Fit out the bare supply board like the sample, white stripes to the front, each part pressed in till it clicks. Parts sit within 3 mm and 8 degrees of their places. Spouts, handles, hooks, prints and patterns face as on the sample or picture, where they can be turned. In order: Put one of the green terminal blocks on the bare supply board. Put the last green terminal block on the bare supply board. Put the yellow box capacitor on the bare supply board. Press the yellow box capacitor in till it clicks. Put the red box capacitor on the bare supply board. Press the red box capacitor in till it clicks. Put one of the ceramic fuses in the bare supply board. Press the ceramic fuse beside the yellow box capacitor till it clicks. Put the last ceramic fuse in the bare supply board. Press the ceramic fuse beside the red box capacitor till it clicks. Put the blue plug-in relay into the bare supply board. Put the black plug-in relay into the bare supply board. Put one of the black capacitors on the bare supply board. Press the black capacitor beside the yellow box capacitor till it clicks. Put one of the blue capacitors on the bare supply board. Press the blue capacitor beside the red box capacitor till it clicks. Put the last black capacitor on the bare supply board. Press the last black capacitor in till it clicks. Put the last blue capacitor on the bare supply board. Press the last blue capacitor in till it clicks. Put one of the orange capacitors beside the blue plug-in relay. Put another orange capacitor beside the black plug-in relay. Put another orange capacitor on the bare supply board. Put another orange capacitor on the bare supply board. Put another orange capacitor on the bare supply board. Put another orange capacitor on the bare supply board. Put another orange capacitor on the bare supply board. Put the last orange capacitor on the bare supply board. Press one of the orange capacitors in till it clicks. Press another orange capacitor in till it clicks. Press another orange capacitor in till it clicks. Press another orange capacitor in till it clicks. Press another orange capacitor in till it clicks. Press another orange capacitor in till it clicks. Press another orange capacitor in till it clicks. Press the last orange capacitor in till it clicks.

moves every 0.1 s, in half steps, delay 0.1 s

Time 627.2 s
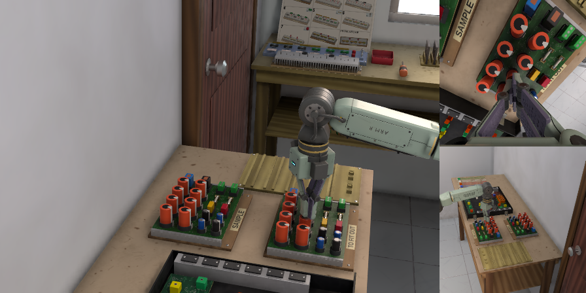C526 R552682543500600500595500532000e640638529

R499538502
R497544501
R498546499
R500534500
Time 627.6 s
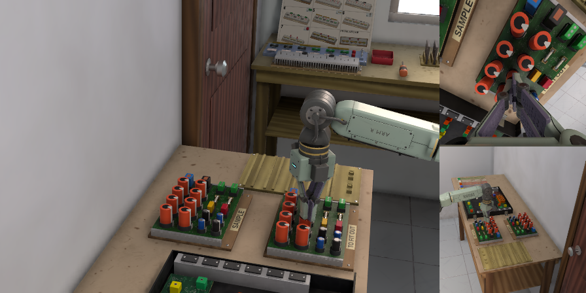C526 R552683543499600500595501532000e640639528

R499516502
R499506502
R499504502
hold
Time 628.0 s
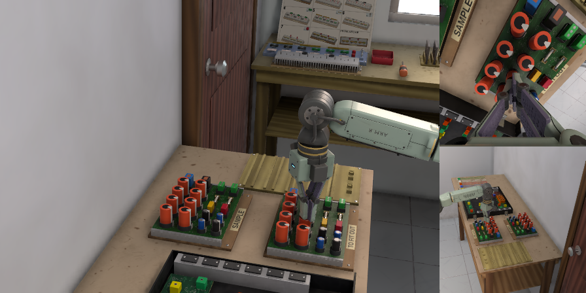C526 R552683543500600500595500532000e640638529

hold
R498496499
R498488495
R493486472500506500500
R489492453500512500500
